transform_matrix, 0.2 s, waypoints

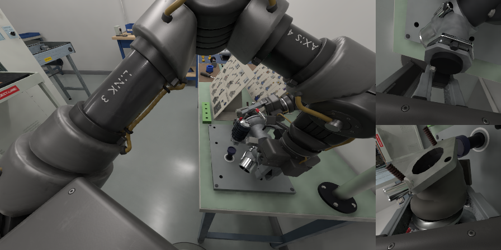R 634 33 139, -40 74 -54, 21 -51 -84, 82. L 401 -53 143, -9 16 -98, 43 -88 -18, 18. Base. Camera 129 40 506, 65 36 -67, 49 -87 0
right matrix: 0.893 0.207 -0.399 0.634 0.447 -0.506 0.738 0.033 -0.049 -0.837 -0.544 0.139; gripper: 0.082
left matrix: 0.898 0.431 -0.085 0.401 0.440 -0.884 0.158 -0.053 -0.007 -0.179 -0.984 0.143; gripper: 0.018
base: 0.000 0.000 0.000

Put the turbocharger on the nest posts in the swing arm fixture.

right matrix: 0.891 0.241 -0.385 0.630 0.454 -0.515 0.727 0.034 -0.023 -0.823 -0.568 0.144; gripper: 0.073
left matrix: 0.894 0.445 -0.053 0.396 0.448 -0.884 0.131 -0.050 0.012 -0.141 -0.990 0.137; gripper: 0.000
